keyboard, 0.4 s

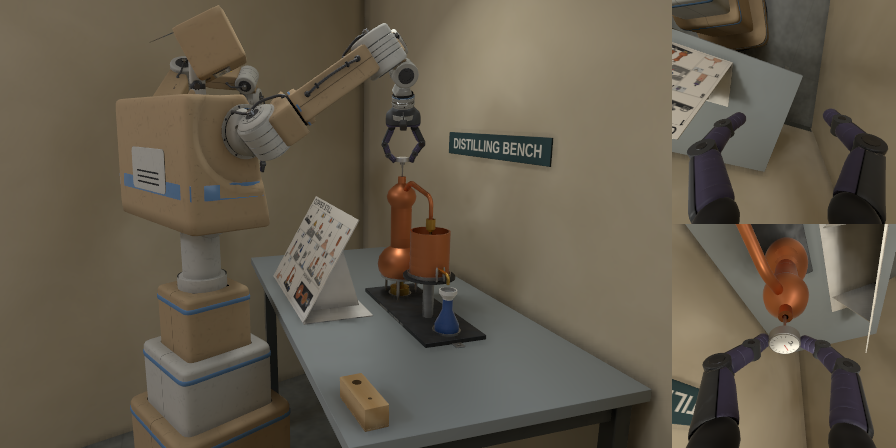R 185 115 1443, 6 94 34, -99 0 15, 32, tips 0 -24 146, 0 25 146. L -289 175 1827, 1 100 0, -61 0 79, 92, tips 0 55 146, 0 -54 146. Base. Camera 525, 0 21 98, 100 1 0

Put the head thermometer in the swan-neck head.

R> d1 f10 x15
